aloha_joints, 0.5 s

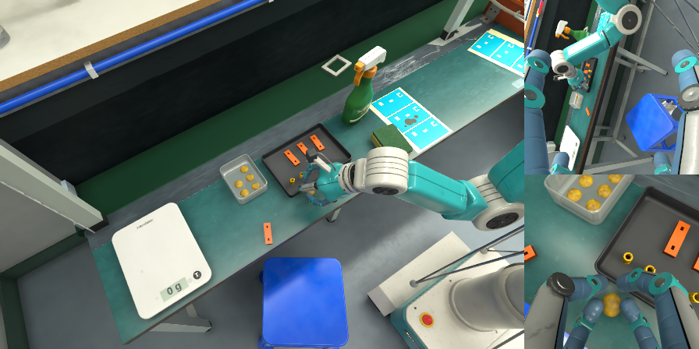R joints 16 -7 32 117 -29 -89 153, 412 -503 57, 33 -52 -79, -90 9 -43, 21, tips 0 -14 122, 15 0 121, 0 20 123, -20 0 123. L joints 54 35 -26 97 -65 87 -156, 402 61 295, -38 -80 -47, -82 53 -24, 126, tips 0 73 123, 73 0 123, 0 -73 123, -73 0 123. Torso joints 407. Camera 631 -283 683, -21 -43 -88, -85 53 -6
[0.940, 0.604, -0.448, 1.697, -1.137, 1.521, -2.730, 1.00, 0.000, 0.073, 0.123, 0.073, 0.000, 0.123, 0.000, -0.073, 0.123, -0.073, 0.000, 0.123, 0.286, -0.117, 0.565, 2.050, -0.502, -1.557, 2.678, 0.16, 0.000, -0.014, 0.122, 0.015, 0.000, 0.121, 0.000, 0.020, 0.123, -0.020, 0.000, 0.123, 0.407]

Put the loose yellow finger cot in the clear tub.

[0.940, 0.604, -0.448, 1.697, -1.137, 1.521, -2.730, 1.00, 0.000, 0.073, 0.123, 0.073, 0.000, 0.123, 0.000, -0.073, 0.123, -0.073, 0.000, 0.123, 0.420, 0.147, 0.660, 2.007, -0.139, -1.771, 2.329, 0.04, 0.000, -0.014, 0.121, 0.014, 0.000, 0.121, 0.000, 0.015, 0.121, -0.015, 0.000, 0.121, 0.407]
